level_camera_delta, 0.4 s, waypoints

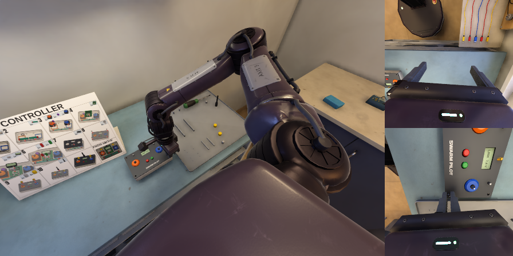R -101 599 326, 0 100 0, -65 0 76, 7. L -397 418 -79, 0 100 0, -85 0 -53, 110. Base. Head -46 52. Camera 650, 0 78 62, 100 0 0

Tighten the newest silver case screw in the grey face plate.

R500500499500608500493 B500500500
